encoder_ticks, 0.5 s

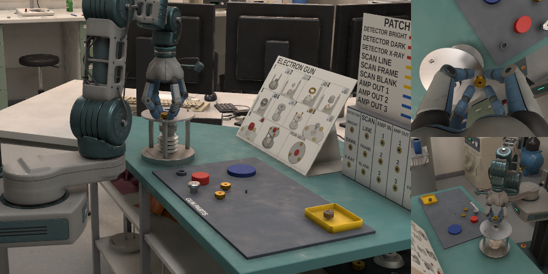R joints -19 -38 2 107 0 71 -148, 396 328 159, 0 0 -100, -91 -42 0, 37, tips 0 -28 158, 28 0 157, 0 28 157, -28 0 157. Torso joints 585. Base. Camera 217 -1446 625, 16 94 -29, 99 -16 2
1837,1610,2070,3262,2048,2859,362,37,0,-28,158,28,0,157,0,28,157,-28,0,157,585,0,0,2048

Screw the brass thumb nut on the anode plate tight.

1834,1616,2069,3264,2048,2858,391,8,0,-17,158,18,0,156,0,17,156,-18,0,156,585,0,0,2048
